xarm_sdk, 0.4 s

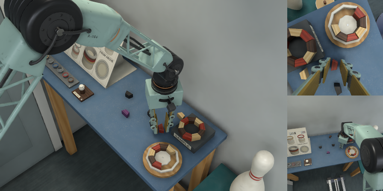R 842 -59 35, 0 0 -100, -85 53 0, 34. Base. Camera 279 -566 1069, 45 49 -75, 74 -68 0
arm.set_servo_cartesian([842.4, -59.4, 35.3, 179.8, -0.1, -122.1])
arm.set_gripper_position(165)
base.move(0.0, 0.0, 0.0)

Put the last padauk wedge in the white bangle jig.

arm.set_servo_cartesian([842.4, -59.5, 34.8, 179.8, -0.1, -122.1])
arm.set_gripper_position(74)
base.move(0.2, 0.0, 0.0)
